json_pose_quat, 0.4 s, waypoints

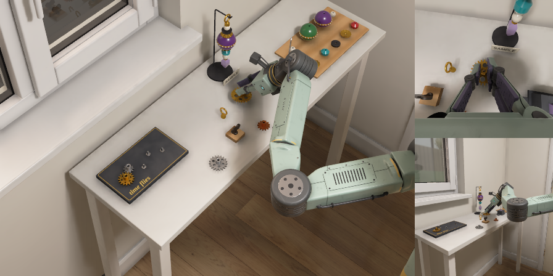R 788 137 56, 61 24 -75, 36 -93 0, 13. Camera -230 1037 1541, 49 -37 -79, -59 -80 1
{"arm": {"position": [0.788, 0.137, 0.056], "rotation": [0.064, -0.920, -0.174, -0.346], "gripper": 0.013}}

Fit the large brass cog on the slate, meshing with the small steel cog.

{"arm": {"position": [0.780, 0.207, 0.106], "rotation": [0.073, -0.915, -0.200, -0.344], "gripper": 0.000}}
